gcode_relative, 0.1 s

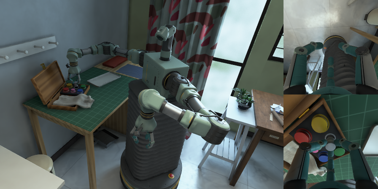R 517 -502 70, -1 -1 -100, -100 1 1, 22, tips 0 -19 146, 16 9 146, -17 10 146. L 325 380 175, 0 0 -100, 93 -37 0, 48, tips 0 32 146, 28 -16 147, -28 -16 147. Base. Camera 656 945 817, -40 -76 -51, -91 42 8

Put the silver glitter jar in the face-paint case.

T1 G91 G1 X0.0 Y0.0 Z0.0 A0.0 B0.0 C0.0 S7.0
T1 M100 (thumb) 0.0 -1.1 0.5
T1 M100 (index) 1.5 1.0 1.0
T1 M100 (middle) -1.5 0.5 0.5
T2 G91 G1 X0.0 Y0.0 Z0.0 A0.0 B0.0 C0.0 S48.3
